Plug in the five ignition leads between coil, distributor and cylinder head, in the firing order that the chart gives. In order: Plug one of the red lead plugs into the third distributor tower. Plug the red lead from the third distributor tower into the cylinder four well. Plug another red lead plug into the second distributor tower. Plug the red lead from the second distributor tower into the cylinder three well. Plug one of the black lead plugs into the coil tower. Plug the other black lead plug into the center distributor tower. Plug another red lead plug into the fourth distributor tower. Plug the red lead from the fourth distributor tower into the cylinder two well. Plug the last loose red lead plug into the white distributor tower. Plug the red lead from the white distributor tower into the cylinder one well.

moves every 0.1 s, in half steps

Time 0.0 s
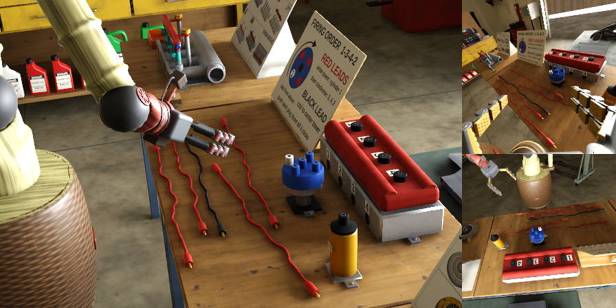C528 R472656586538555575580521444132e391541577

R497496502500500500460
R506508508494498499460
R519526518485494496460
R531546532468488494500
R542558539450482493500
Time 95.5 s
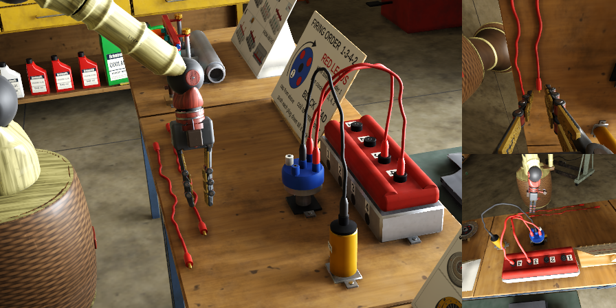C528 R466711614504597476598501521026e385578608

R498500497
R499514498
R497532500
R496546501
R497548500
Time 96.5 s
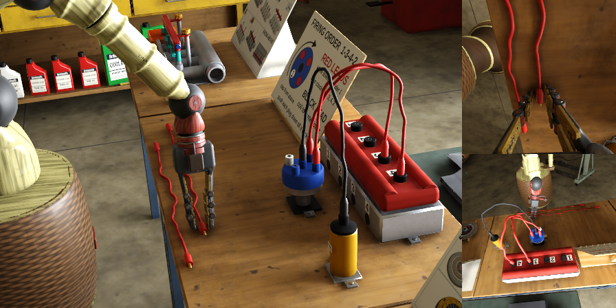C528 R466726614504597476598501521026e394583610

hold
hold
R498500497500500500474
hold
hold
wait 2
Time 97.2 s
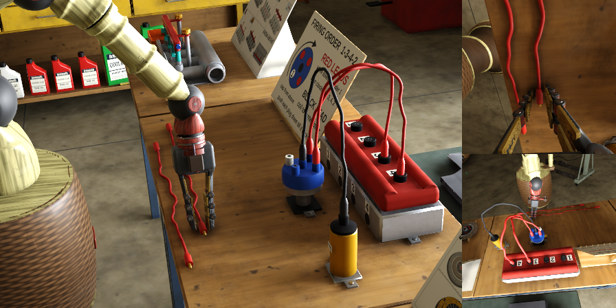C528 R466726614505597476598500521024e395583610

hold
hold
hold
hold
hold
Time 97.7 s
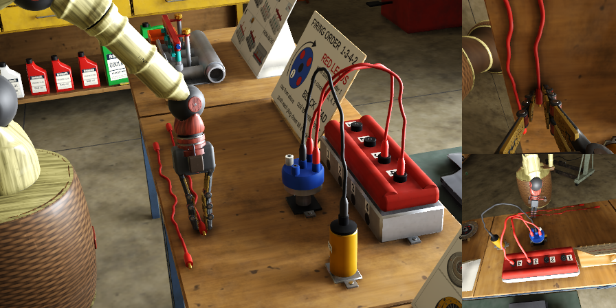C528 R466727614505597476598500521015e395583610

hold
hold
R499478498
R502454499502500499500
R510432497514506489500
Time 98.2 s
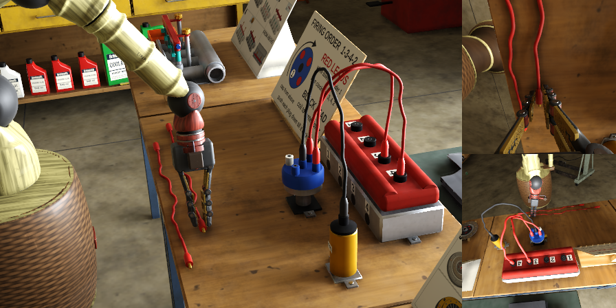C528 R466723614505597477598500521015e392581610

R518428494527514482500
R526430491539522478500
R531438492545524476500
R540446493548524477500
R544452492548524477500
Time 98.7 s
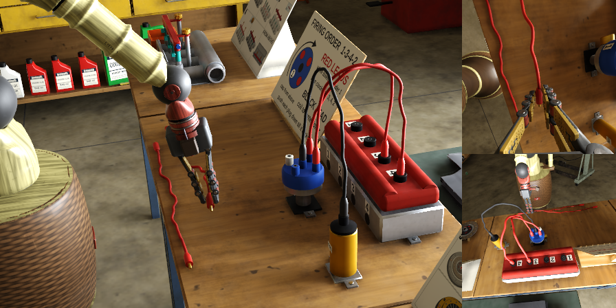C528 R473707613522597506598478501015e379571602

R548456491549524478500
R548460491550524480500
R548462491551522481500
R550462493552520483500
R552462493555520483500
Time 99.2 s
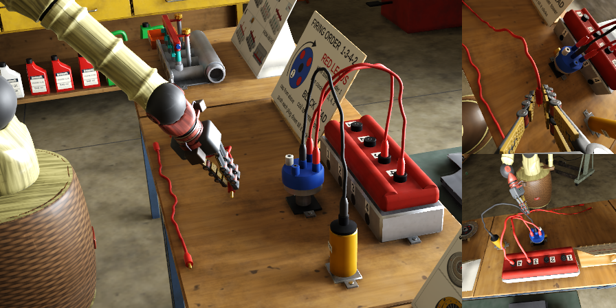C528 R485697611541582540590470470015e377575598

R554462495558518487500
R554462495558518487500
R552464496559516488500
R553468500560514490500
R555472506558510491500
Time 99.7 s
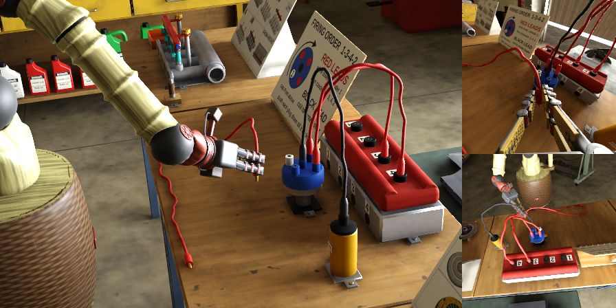C528 R499688610555550567582483445015e391581589

R563476520555508493500
R567480532551506494500
R563490547533504498500
R554498552
R540502550503502498500
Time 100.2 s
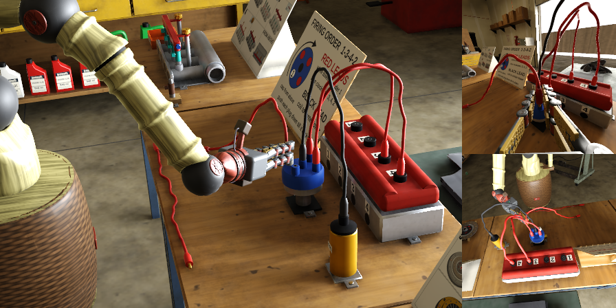C528 R516685618559524577579500439015e407592586

R526502541
R512502526
hold
hold
hold
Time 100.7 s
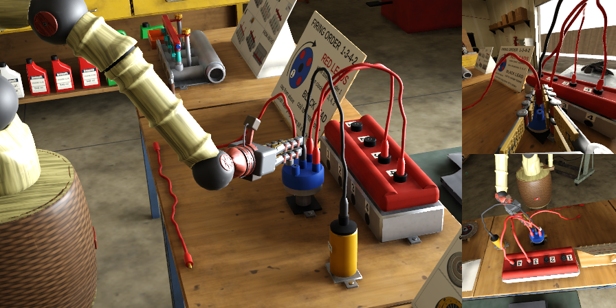C528 R520686623560524577579500439015e409593588

hold
R497498502
R496498505
hold
hold
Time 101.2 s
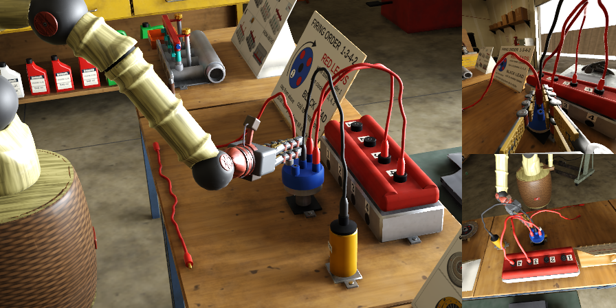C528 R519686624560524577579500439015e409593588

hold
hold
hold
hold
R499504498
R498510497
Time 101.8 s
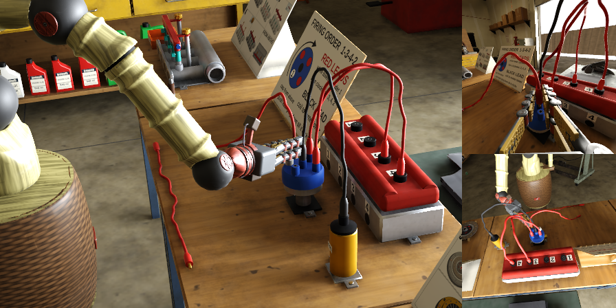C528 R519687624560524577579500439015e410594588

R498514497
R499512498
R498510501
R496508501
R496508501
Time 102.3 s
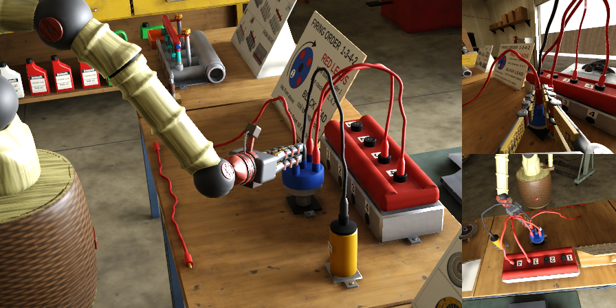C528 R520691624560524577579500439015e411596587

R497508500
hold
hold
hold
R498508501
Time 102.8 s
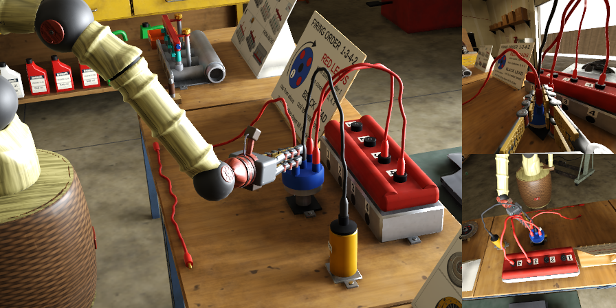C528 R520692623560523577579500439015e412597587

R498516501
R497520500
R496520501
R497524502
R497524502
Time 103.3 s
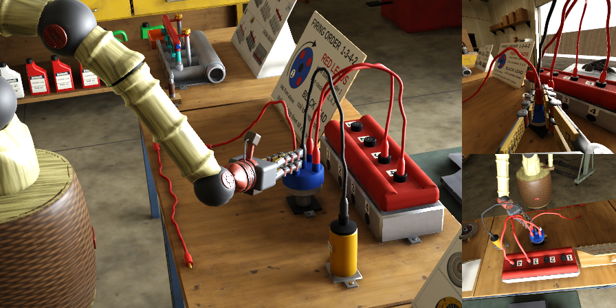C528 R520694623560522577579499439015e414599587

hold
hold
R497510502
R497502502
R496496501
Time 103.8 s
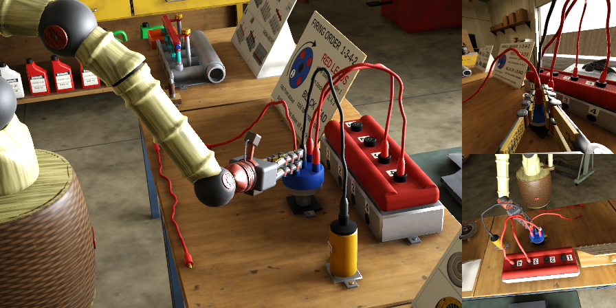C528 R520694623560522577579500439015e414599587

R496490501
hold
hold
hold
R497492500
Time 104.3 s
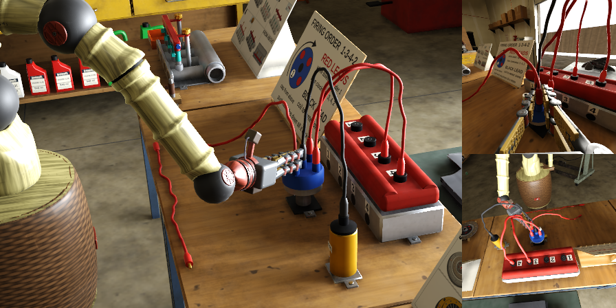C528 R520694624560524577579500439015e413598587

R497494500500500500511
R497496500
hold
Re518500497
hold
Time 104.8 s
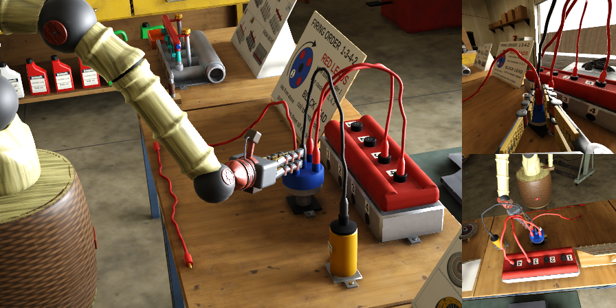C528 R520694623560524577579500439020e413597587

hold
hold
hold
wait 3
R481490482
R464484462
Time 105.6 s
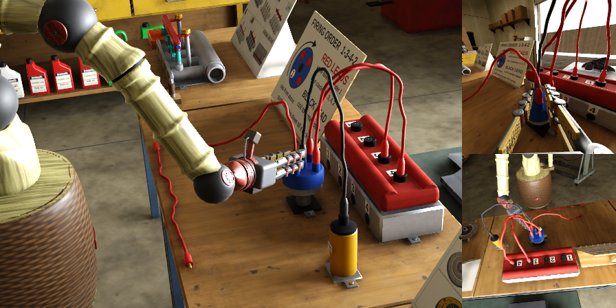C528 R519694622560524577579500439026e413597586

R444472449494496495500
R432464453486490488500
R425456477470482477500
R423454501456472468500
R429456519448464461500
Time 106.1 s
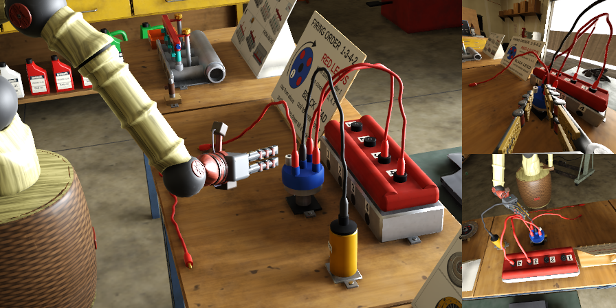C528 R502686614556530577583477449026e399586586

R437460523448462461500
R443464528451458462500
R446464531454456462500
R445470537457452463500
R447474543458450461500
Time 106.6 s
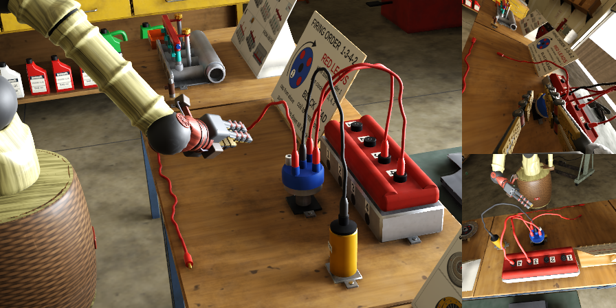C528 R488677621541547578577437497026e384577593

R452480549460448463500
R455486554461446465500
R461492557465444466500
R465496559466442468500
R471500562469440468500
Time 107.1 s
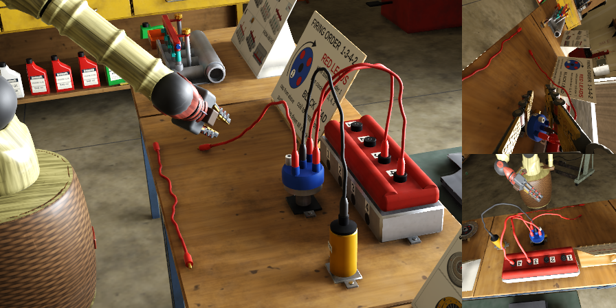C528 R477675635523563575543425550026e376574598

R474504562469438468500
R477508562473438470500
R480510563474438472500
R481512562475436474500
R484512562476436475500
